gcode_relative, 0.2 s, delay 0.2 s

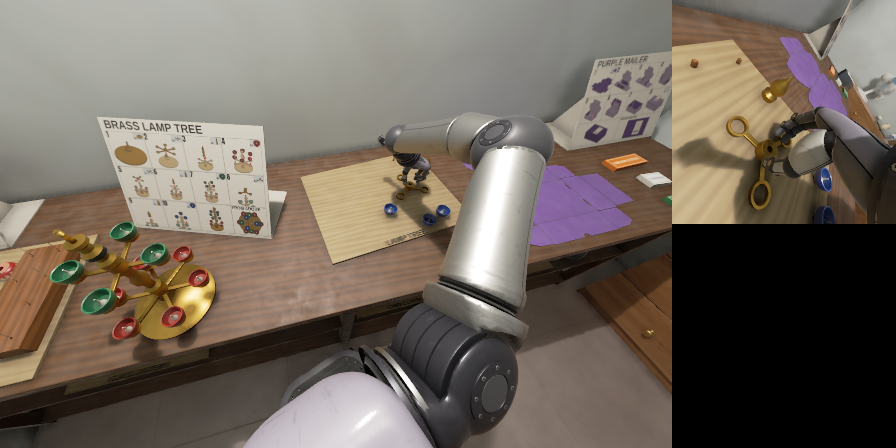R 458 -533 46, 0 0 -100, -22 -97 0, 31, tips 12 17 105, 20 60 105, 5 60 106, -8 34 55. Base. Head -31 54. Camera 113 -40 556, 51 -30 -81, -51 -86 0

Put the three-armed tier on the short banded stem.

G91 G1 X0.0 Y0.1 Z-0.6 A0.0 B0.0 C0.0 S7.6
M100 (thumb) 0.0 1.2 0.0
M100 (index) 0.0 -2.8 0.0
M100 (middle) 0.0 -0.5 -0.3
